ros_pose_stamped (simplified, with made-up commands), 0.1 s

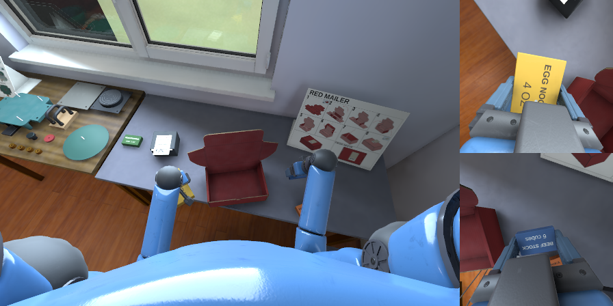R 431 -302 124, 27 2 -96, 9 -100 0, 73. L 394 204 119, 27 15 -95, 50 -87 0, 85. Base. Head -2 59. Camera 97 -3 867, 51 -2 -86, -4 -100 0
right_pose: {position: {x: 0.4315, y: -0.3017, z: 0.1236}, orientation: {x: -0.989, y: -0.042, z: -0.138, w: 0.006}}
right_gripper: {position: 0.0732}
left_pose: {position: {x: 0.3941, y: 0.2035, z: 0.1188}, orientation: {x: -0.954, y: -0.256, z: -0.151, w: 0.038}}
left_gripper: {position: 0.0852}
base: {forward: 0.0000, left: 0.0000, turn_left: 0.000}
head: {pan: -0.040, tilt: 1.035}

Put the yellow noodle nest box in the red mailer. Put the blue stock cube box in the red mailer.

right_pose: {position: {x: 0.4318, y: -0.3023, z: 0.1234}, orientation: {x: -0.989, y: -0.043, z: -0.138, w: 0.007}}
right_gripper: {position: 0.0713}
left_pose: {position: {x: 0.3892, y: 0.1514, z: 0.1231}, orientation: {x: -0.968, y: -0.196, z: -0.157, w: 0.027}}
left_gripper: {position: 0.0829}
base: {forward: 0.0000, left: 0.0001, turn_left: 0.000}
